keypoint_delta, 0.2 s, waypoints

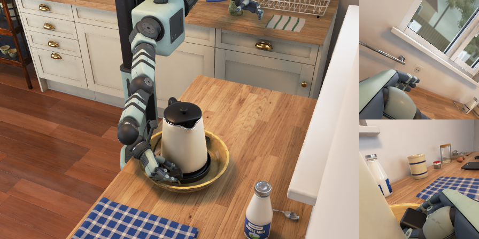R -42 887 876, 86 49 -10, -9 -4 -99, 20, tips 12 17 104, 12 60 105, 6 38 53, -8 36 47. L 277 682 1644, -32 10 -94, -95 -5 32, 81, tips 13 10 103, 18 -89 104, 3 -89 105, -11 -90 102. Camera 951, -2 61 79, 100 3 0

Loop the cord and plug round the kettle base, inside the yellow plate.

R501501501492509487497507517t501514497i502487497m500500500r500500500 L500500501500500499500500499
